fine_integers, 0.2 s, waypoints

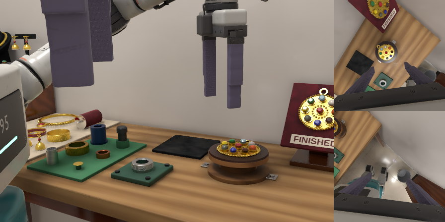R 309 -208 303, 0 0 -100, 0 -100 0, 128. L 498 219 175, 0 0 -100, 21 -98 0, 110. Base. Camera 357 -511 331, 4 97 -24, 100 -5 -3
30917,-20754,30280,-31408,7,-9,12800,49828,21904,17489,31209,3265,39,10966,0,0,0

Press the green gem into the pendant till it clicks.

done
